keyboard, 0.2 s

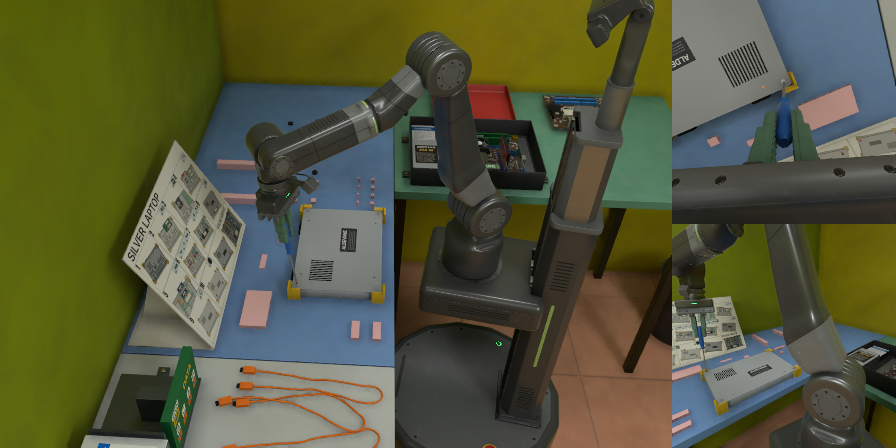R -107 977 1118, 12 99 -7, -37 -2 -93, 13. Base. Camera 1151, 0 65 76, 100 0 0

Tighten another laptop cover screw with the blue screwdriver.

> s1 k3 q22 j2 x9
